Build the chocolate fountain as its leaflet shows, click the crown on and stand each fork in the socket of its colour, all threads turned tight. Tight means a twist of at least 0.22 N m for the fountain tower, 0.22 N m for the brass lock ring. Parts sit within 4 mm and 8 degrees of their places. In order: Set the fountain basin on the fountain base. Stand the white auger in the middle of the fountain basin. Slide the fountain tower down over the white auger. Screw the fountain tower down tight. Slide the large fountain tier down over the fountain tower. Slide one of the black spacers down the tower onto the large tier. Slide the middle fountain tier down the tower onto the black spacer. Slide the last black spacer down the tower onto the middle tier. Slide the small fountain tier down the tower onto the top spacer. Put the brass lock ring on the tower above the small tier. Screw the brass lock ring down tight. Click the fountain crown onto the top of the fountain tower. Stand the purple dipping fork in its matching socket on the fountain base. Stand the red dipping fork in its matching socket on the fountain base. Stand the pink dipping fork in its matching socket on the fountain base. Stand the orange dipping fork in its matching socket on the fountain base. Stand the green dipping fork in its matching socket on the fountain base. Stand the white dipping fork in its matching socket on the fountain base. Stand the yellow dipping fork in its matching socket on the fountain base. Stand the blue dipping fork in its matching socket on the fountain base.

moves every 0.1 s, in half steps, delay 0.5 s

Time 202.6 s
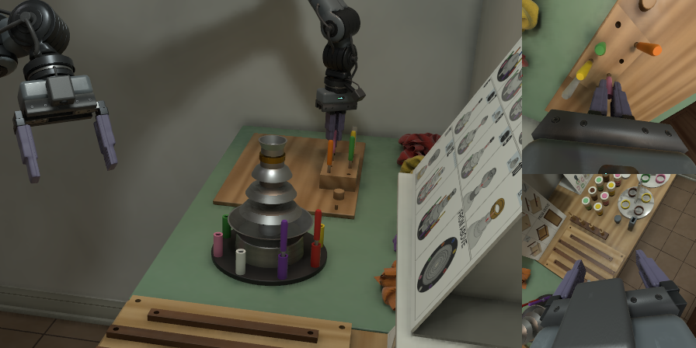C523 R442594469531577443412500452094e339555477 L555654672499600500405499468012e512523689

L458482458
L440484438
L426486422
L419488412
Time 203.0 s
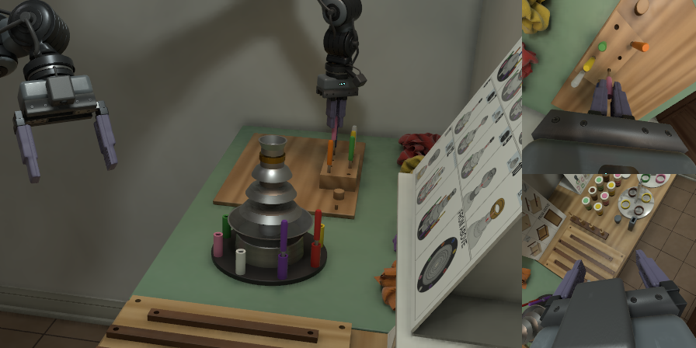C523 R442594469531577444412500452094e339555477 L555642672500600500405500468012e508518695

L417490409e515502484
L420490405e525504473
L421492404e533508462
L420496405
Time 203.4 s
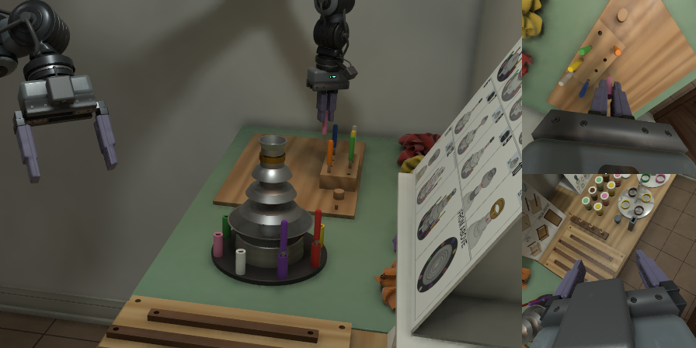C523 R442594469531577444412500452094e339555477 L544638661500600500405500468012e506516698

L422494402
L423494399
L428496399
L430498398e547530389
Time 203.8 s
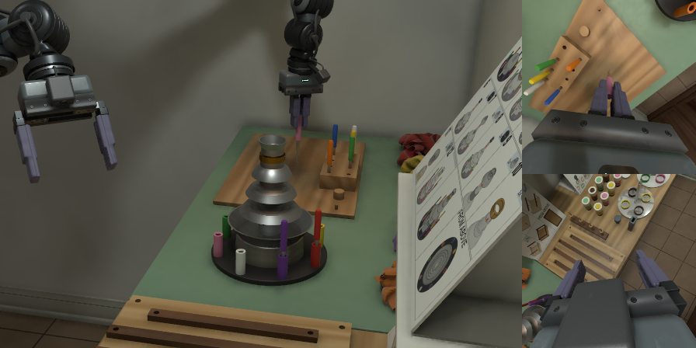C523 R442594469531577443412500452094e339555477 L526635640500600500405500468012e511517692

L432498395
L438498392
L441500391
L449500387
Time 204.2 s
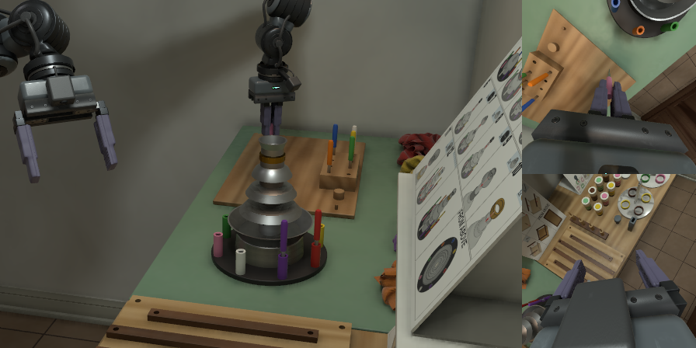C523 R442594469531577443412500452094e339555477 L510634621500600500405500468012e518521681

L459504385e496520365
L469508388e486516376
L485512408
L499518432
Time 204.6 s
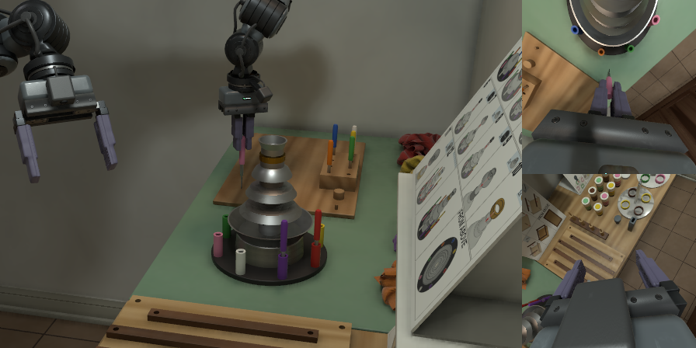C523 R442594469530577443412500452094e339555477 L494634594500600500405500468012e528531647

L505522464
L503522488
L501514497
hold
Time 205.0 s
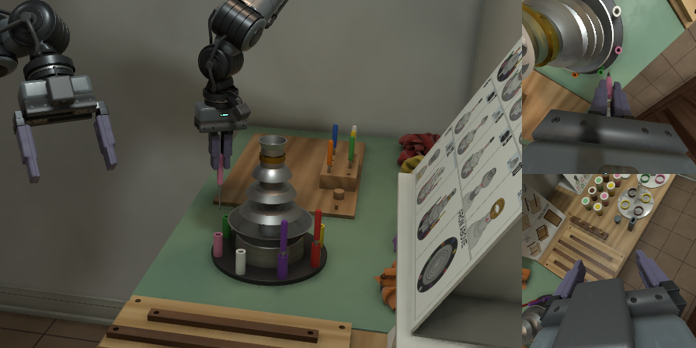C523 R442594468530577443412500452094e339555477 L486635572500600500405500468012e526534625

hold
L501500502
hold
hold
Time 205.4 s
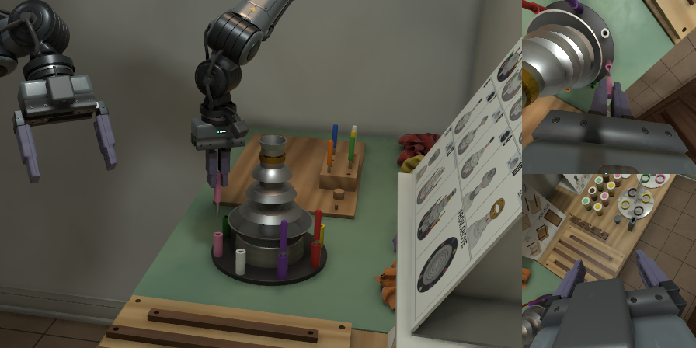C523 R442594469531577443412500452094e339555477 L486640562499600500405499468012e523538617

hold
L500502500
L502506499
L501510497
L501512497
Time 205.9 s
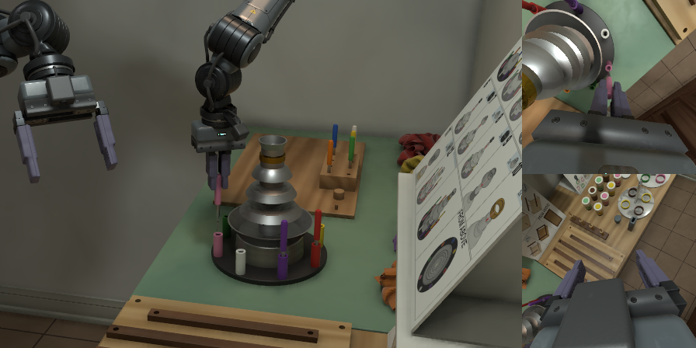C523 R442594469531577444412500452094e339555477 L486640562499600500405499468012e523538617

L502512499
L502510499
L500506500
hold
hold
